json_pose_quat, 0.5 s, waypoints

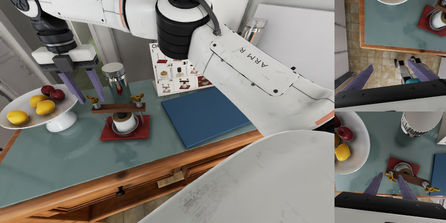R 556 17 183, 0 1 -100, -32 -95 -1, 56. L 347 272 229, 0 0 -100, 0 -100 0, 128. Base. Head -31 46. Camera 139 -41 455, 59 -36 -72, -52 -86 0
{"right": {"position": [0.556, 0.017, 0.183], "rotation": [0.003, -0.987, 0.164, 0.000], "gripper": 0.056}, "left": {"position": [0.347, 0.272, 0.229], "rotation": [0.000, 1.000, 0.001, 0.000], "gripper": 0.128}, "base": [0.000, 0.000, 0.000], "head": [-0.542, 0.804]}

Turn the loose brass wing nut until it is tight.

{"right": {"position": [0.556, 0.017, 0.182], "rotation": [0.002, -0.926, -0.377, -0.002]}}
